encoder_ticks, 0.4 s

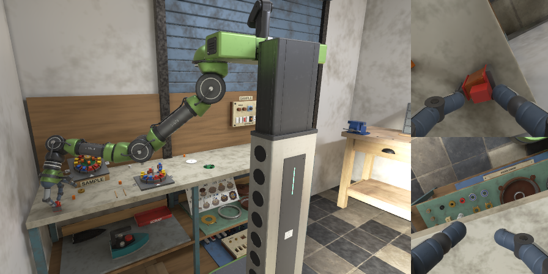R joints 43 -7 138 -35 -106 -137, 267 -477 99, 0 0 -100, 24 97 0, 66, tips 0 -21 146, 12 104 128, -12 21 147. L joints 63 44 56 -32 -91 -99, 343 818 46, 14 -2 -99, -81 57 -12, 66, tips 0 21 146, 12 -104 128, -12 -21 146. Torso joints 581. Base. Camera -701 689 519, 85 -48 -23, -50 -87 -1
2539,1972,3614,1646,847,494,66,0,-21,146,12,104,128,-12,21,147,2762,2546,2683,1682,1011,920,66,0,21,146,12,-104,128,-12,-21,146,581,0,0,2048

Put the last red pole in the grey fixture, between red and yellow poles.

2539,1972,3614,1646,847,494,66,0,-21,146,12,104,128,-12,21,147,2762,2545,2677,1683,1016,924,66,0,21,146,12,-103,129,-12,-21,146,581,0,0,2048
